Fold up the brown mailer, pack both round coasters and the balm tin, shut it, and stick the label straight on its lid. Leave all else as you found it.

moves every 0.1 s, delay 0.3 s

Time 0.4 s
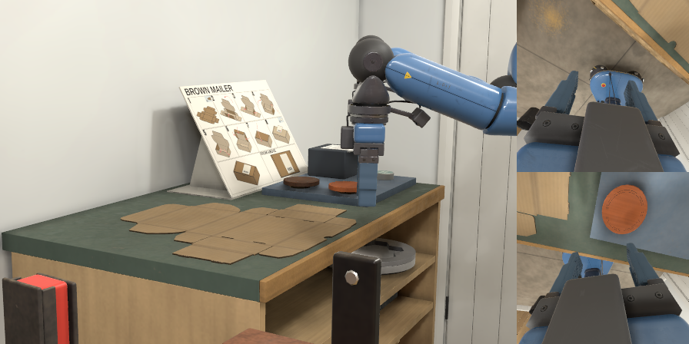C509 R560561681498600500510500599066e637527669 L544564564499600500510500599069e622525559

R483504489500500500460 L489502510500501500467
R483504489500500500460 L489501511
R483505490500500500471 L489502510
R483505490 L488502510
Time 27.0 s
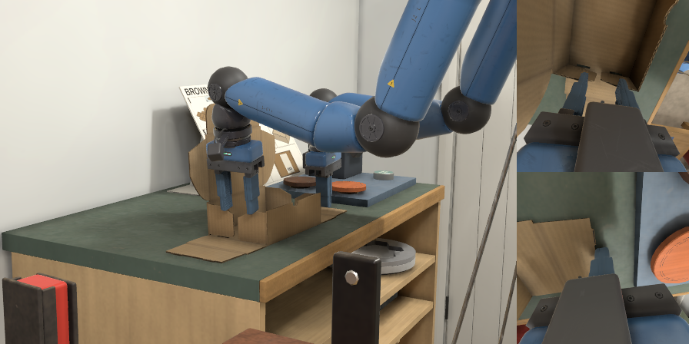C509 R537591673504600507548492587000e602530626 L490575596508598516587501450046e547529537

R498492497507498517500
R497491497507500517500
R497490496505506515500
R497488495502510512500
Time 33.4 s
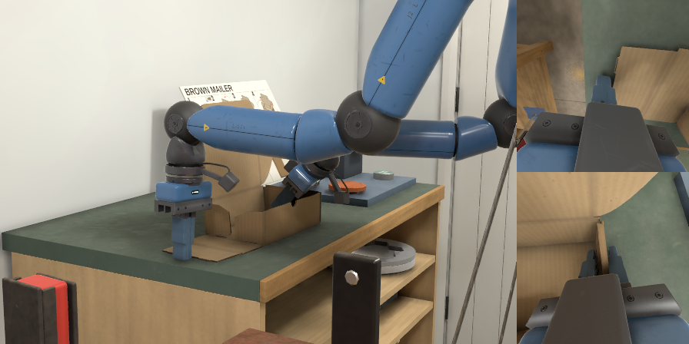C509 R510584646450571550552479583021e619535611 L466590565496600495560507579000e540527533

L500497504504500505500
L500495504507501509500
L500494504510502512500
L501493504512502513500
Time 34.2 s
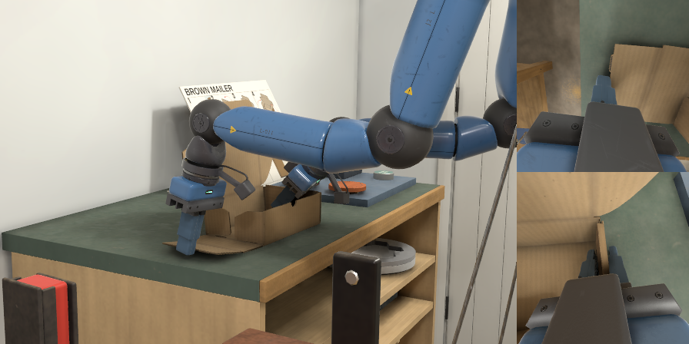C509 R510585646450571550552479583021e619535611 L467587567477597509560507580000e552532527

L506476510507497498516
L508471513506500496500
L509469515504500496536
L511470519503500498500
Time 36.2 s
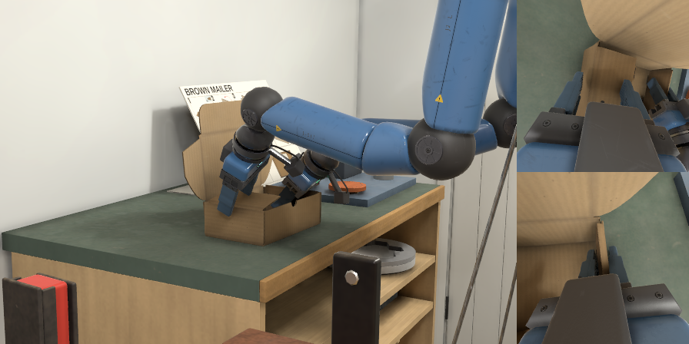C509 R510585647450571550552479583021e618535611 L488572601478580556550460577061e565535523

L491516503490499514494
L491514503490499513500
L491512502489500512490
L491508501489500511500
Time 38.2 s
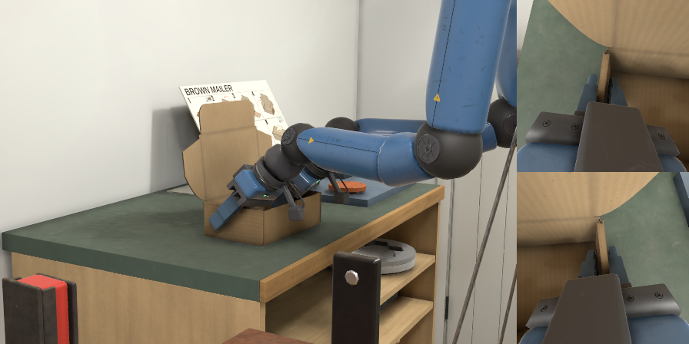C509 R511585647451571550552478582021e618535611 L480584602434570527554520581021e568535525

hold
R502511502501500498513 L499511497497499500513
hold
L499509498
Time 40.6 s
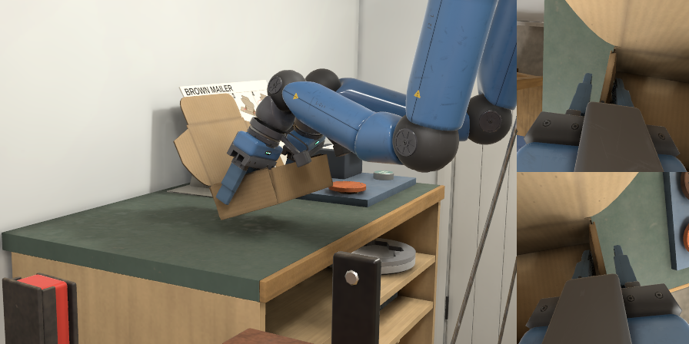C509 R517572644478589541553476581035e608534612 L485572595454589504553523581035e562534532

R502504502
R501498503 L498498499
R499492503 L497492500
R498491503 L496490500
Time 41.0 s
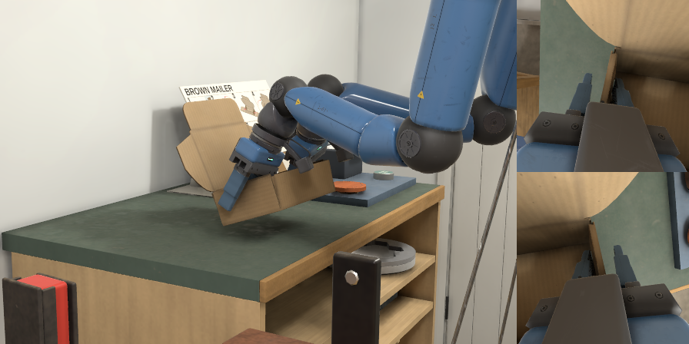C509 R518574643478589541553476581036e610534612 L486574594454589505553523582035e563534530

R499495503
hold
hold
hold
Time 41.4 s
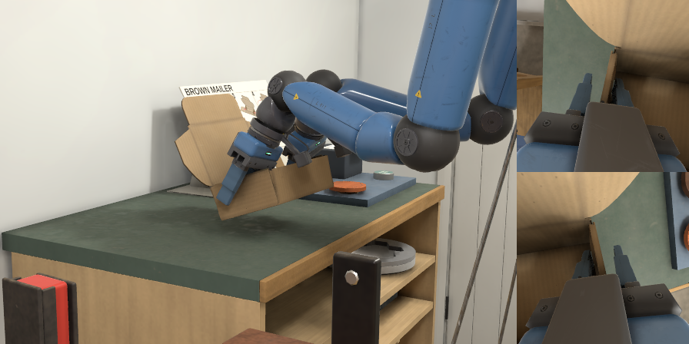C509 R517572644478589541553476581035e609534612 L485571595454589504553523581035e562534531

R498506504503501503500 L496506501502500504500
R495511506505501507500 L492511503504500508500
R494513507506500508500 L491513504505501509500
R494513507507500509500 L492513504505501510500
R494514507507500509500 L492514503505500510500
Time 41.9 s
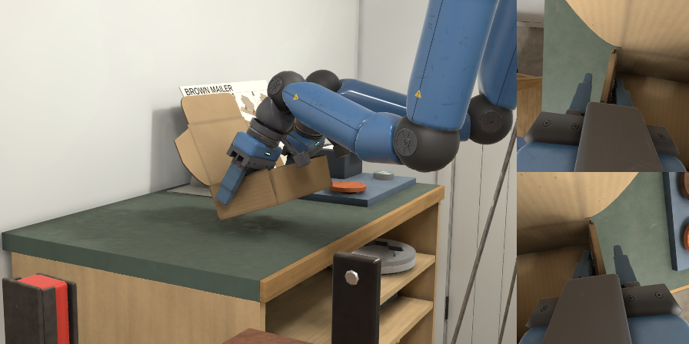C509 R516573644476587542554475581035e609534612 L484572596452588506553523582035e562534531

R495514507506500508500 L491513503505500509500
R495513506506500508500 L491513503505500509500
R496513506505500507500 L492513502504500508500
R499511505503500504500 L495511499502500505500
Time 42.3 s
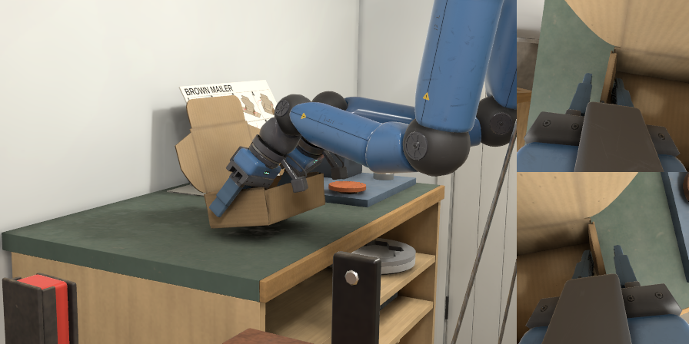C509 R513578647465579550557476579035e613534611 L481578598441580513550523583035e565535528

R502509504502501501500 L497509497501500502500
R504509504 L499509495
R505512503 L500511494
R507514503 L501514493
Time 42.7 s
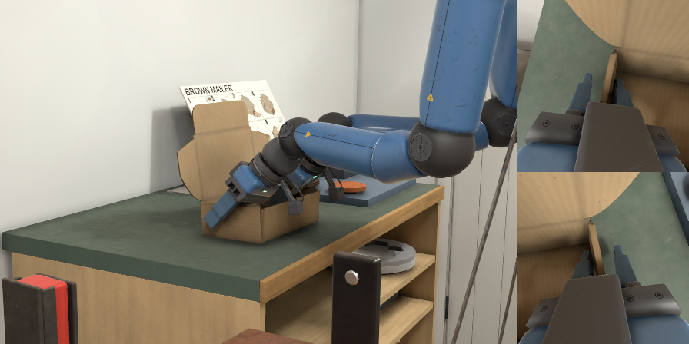C509 R511584648457573554559477577036e615535611 L478583600433572518548523585035e567535526

R508516503 L501516493
R508516503 L501516493
R508515503502500499500
hold
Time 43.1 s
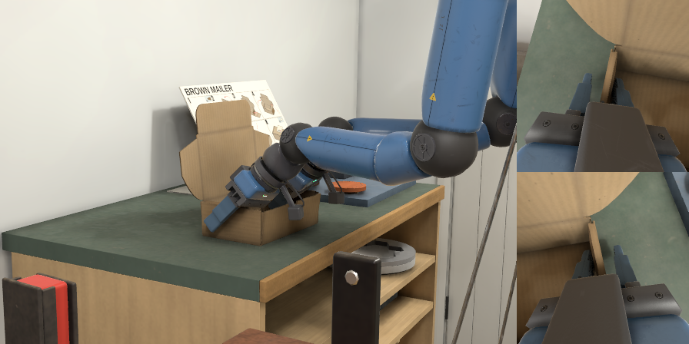C509 R511585648457572554560478577036e615535611 L478585600433571520548522585035e567535526

R507513503 L500512493
R504509503 L499508496
R501504502 L499503499
R499500500 L499499502
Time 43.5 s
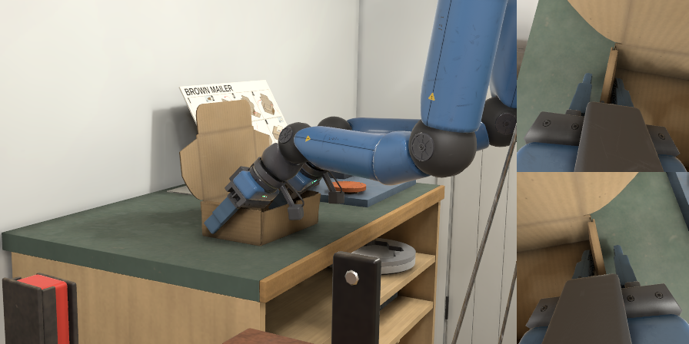C509 R511586648458573553559478577035e614535611 L479585600434573519548521585035e566535526

R497497498 L500497504
L500497503
R499499500 L500498501
R500499500
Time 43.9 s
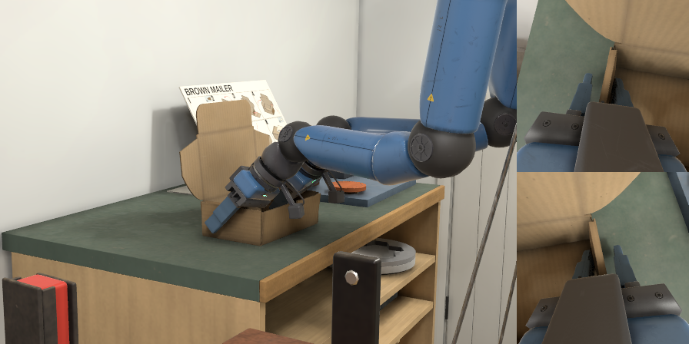C509 R511585648459574553559477577035e614535611 L479585600435573518549522585034e566535527

hold
hold
hold
hold
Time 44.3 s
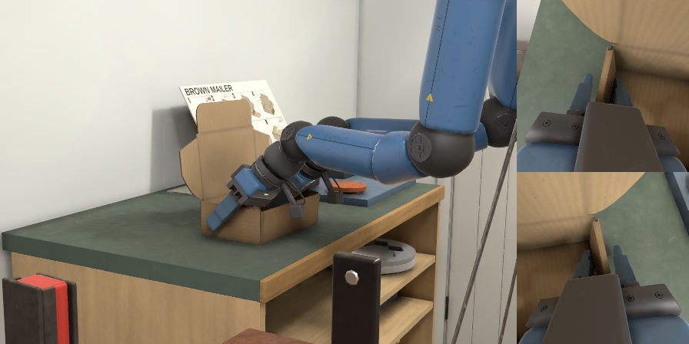C509 R510585647458572555559476577035e614535610 L479584601433572518548523585034e567535527

R499501501 L501500499
hold
hold
hold
R500500500496501495500 L499500500496499494500
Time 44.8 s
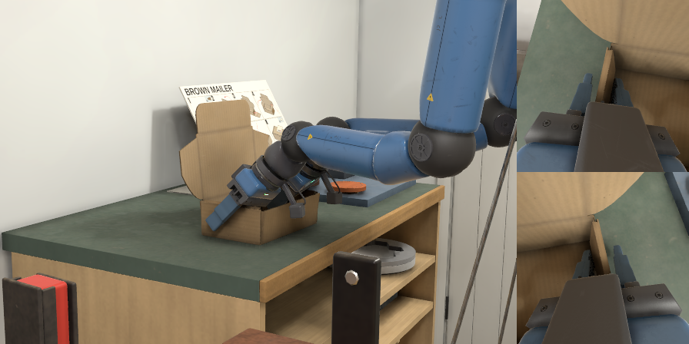C509 R510585648458572555560476577035e614535611 L479584601433572518548523585034e567535526

R500500500492501489500 L499500500493499489500
R500499501491500488500 L499499501492499487500
R500499501490500488500 L499500500492499486500
R500498500490500487500 L500499500492499486500
R500497500491500488472 L501498499492499487473
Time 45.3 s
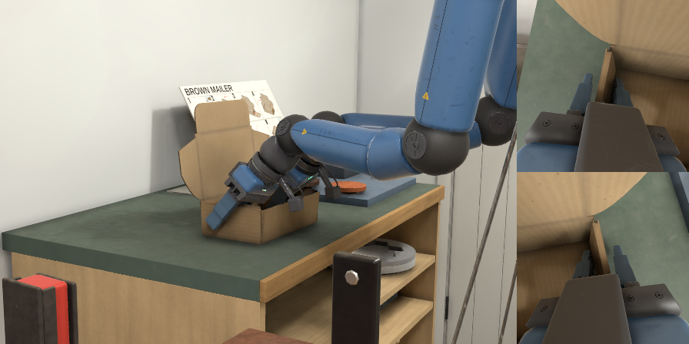C509 R510585647464578551558476578035e610534611 L479584601439578514549523584034e564534530

R500498499495500493500 L501498500495500492500
R500500499
hold
hold
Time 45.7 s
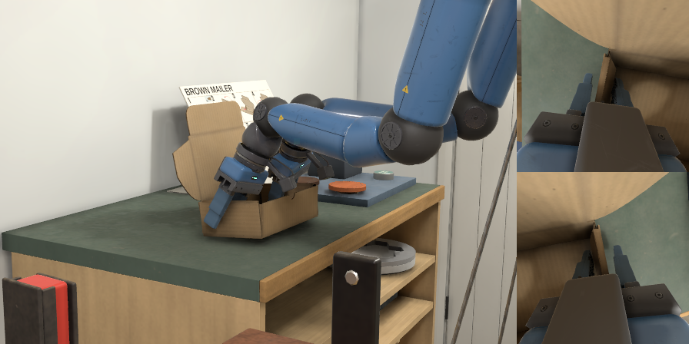C509 R510584648479590538554478581035e601531614 L479584601456590503553523582034e556531538

L500502499
hold
R500502501 L499502499
R501505501 L500505498
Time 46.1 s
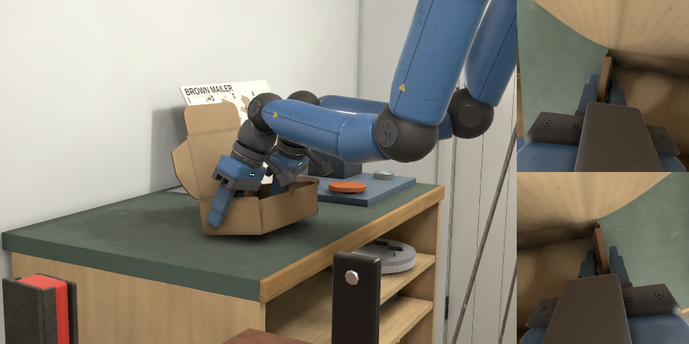C509 R509584647481591536553478582023e600531614 L479583601459591504554520582020e555531538

R503508500 L501507497
R505511500 L502510496
R505511500 L502511496
R504510501
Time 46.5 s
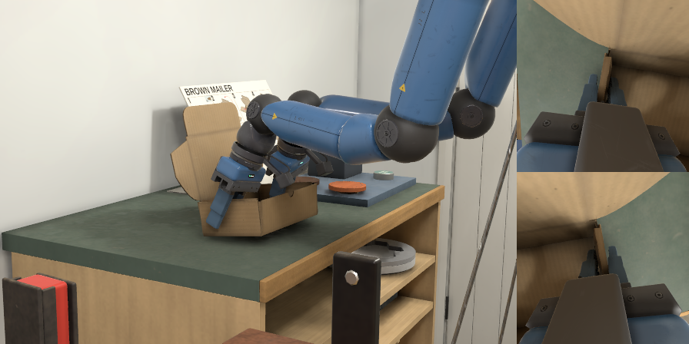C509 R509584647478591535553481583020e601531614 L479584601460591506554518582020e556531538

hold
hold
R501505502503501494510 L499504498494499501510
R501502503504501496508 L498501498495499502508
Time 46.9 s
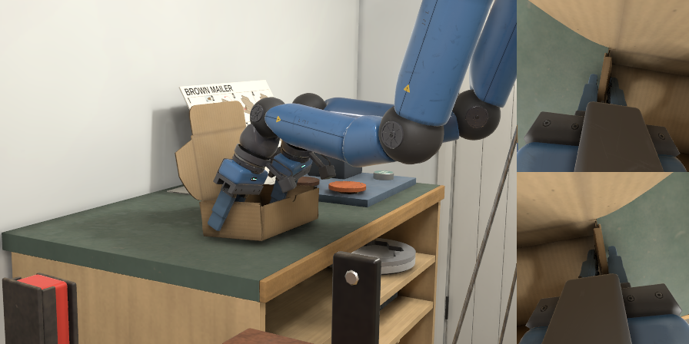C509 R510585647476591535554482582020e602532614 L480585601458591508554518582020e556531537

R500500503507500501500 L497500498498500507500
R499498502510498507500 L498498500502502512500
R501496500510497511500 L501496500505503514500
R502496500510497512500 L501495499507503514500
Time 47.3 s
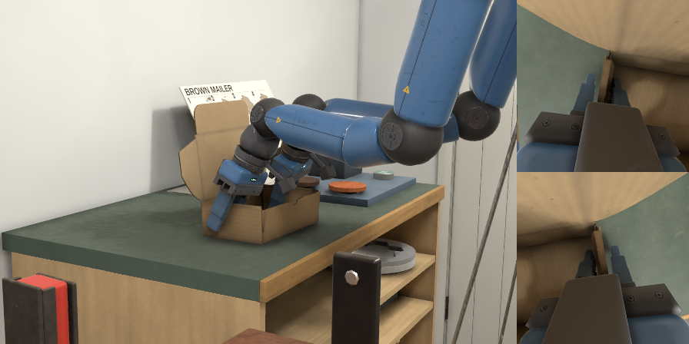C509 R510585647476590537554481582030e603532614 L479585601457590507553520582029e557532536

R501496500510497512500 L500496499508504513500
R500497500509497512490 L500497500508504512490
R499499499505498507500 L500499501505502508500
R500501501502499502500 L499500500
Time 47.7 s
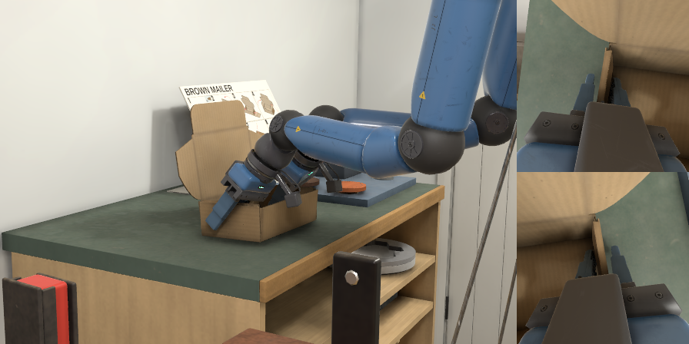C509 R510584647460578548554478581028e611534612 L479584601440578517553523582028e563534530

hold
L500501499
R501503500 L500504498
R502507500 L501507497
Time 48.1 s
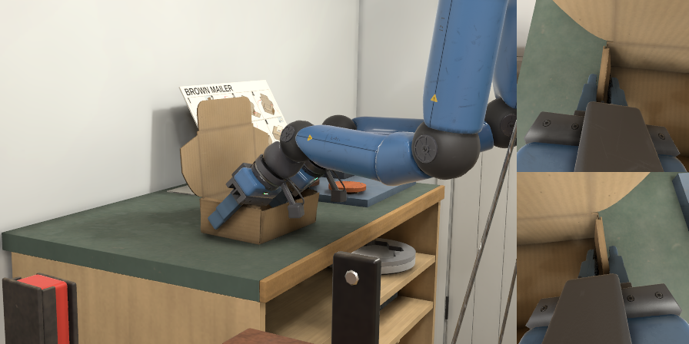C509 R509584647451571550553479582022e617535611 L479584601434571524554522582021e568535525

R504511500 L502510496
R506515499 L503514495
R508518499 L504517494
R509521499 L505521493
